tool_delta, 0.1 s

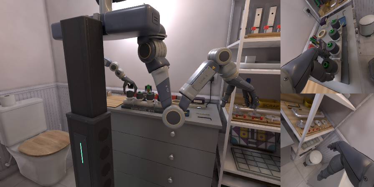R 425 200 603, -1 100 0, 100 1 2, 96, tips 15 -12 123, 21 106 124, 4 106 125, -13 107 122, -28 104 102. L -86 264 1121, -1 100 0, -99 -1 -17, 59, tips 15 -10 124, 23 -84 126, 7 -84 126, -10 -40 66, -22 -40 59. Base. Camera 388, 0 24 97, 100 1 0

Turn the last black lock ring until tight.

R500500500 L500499499501501478499t499500500i500499500m500500500r500500499l501501501 B500500500
